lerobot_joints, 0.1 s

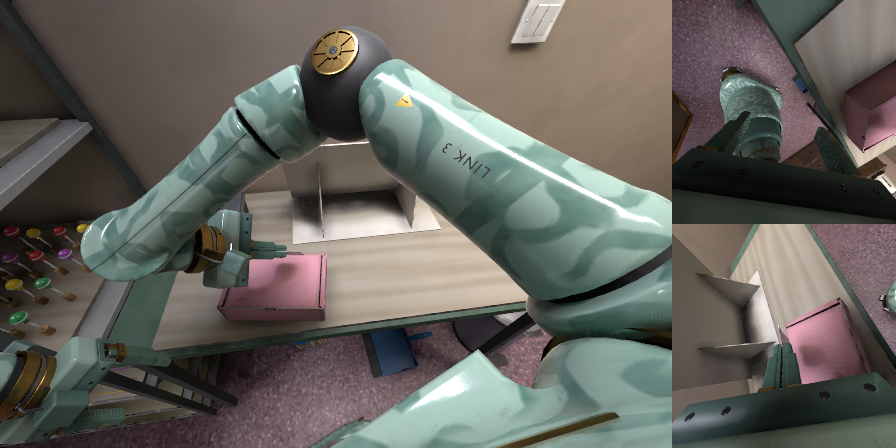R joints 115 -11 -121 86 150 -134 -93, 437 -63 176, 13 -73 -67, -73 38 -56, 0. L joints 35 61 -40 126 111 -96 98, 358 210 78, -7 -43 -90, 35 -85 39, 90. Torso joints 306. Base. Head -27 47. Camera 150 -36 541, 60 -31 -73, -45 -89 0
{"right_j1.pos": 115.0, "right_j2.pos": -10.7, "right_j3.pos": -121.2, "right_j4.pos": 86.4, "right_j5.pos": 150.4, "right_j6.pos": -133.7, "right_j7.pos": -93.5, "right_grip.pos": 0, "left_j1.pos": 34.8, "left_j2.pos": 60.6, "left_j3.pos": -40.0, "left_j4.pos": 125.6, "left_j5.pos": 111.3, "left_j6.pos": -95.6, "left_j7.pos": 98.3, "left_grip.pos": 82, "t1.pos": 306.0, "forward.pos": 0.0, "left.pos": 0.0, "turn_left.pos": 0.0, "pan.pos": -26.8, "tilt.pos": 47.3}

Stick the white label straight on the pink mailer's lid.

{"right_j1.pos": 113.1, "right_j2.pos": -11.6, "right_j3.pos": -121.5, "right_j4.pos": 84.2, "right_j5.pos": 149.1, "right_j6.pos": -133.8, "right_j7.pos": -94.0, "right_grip.pos": 0, "left_j1.pos": 34.8, "left_j2.pos": 60.6, "left_j3.pos": -40.0, "left_j4.pos": 125.5, "left_j5.pos": 111.4, "left_j6.pos": -95.6, "left_j7.pos": 98.2, "left_grip.pos": 82, "t1.pos": 306.0, "forward.pos": -0.1, "left.pos": 0.1, "turn_left.pos": 0.0, "pan.pos": -26.7, "tilt.pos": 47.2}
